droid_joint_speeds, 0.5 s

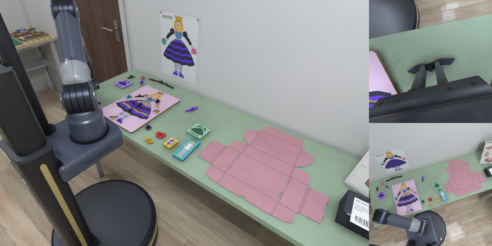R joints -56 52 93 1 36 49, 303 367 24, 0 0 -100, -13 99 0, 24. Torso joints 493. Base. Camera -288 -776 763, 63 48 -61, 62 -79 2

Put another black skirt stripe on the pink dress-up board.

[0.00, 0.01, 0.00, 0.00, -0.01, 0.00, 1.00, 0.000, 0.000, 0.000, 0.000]
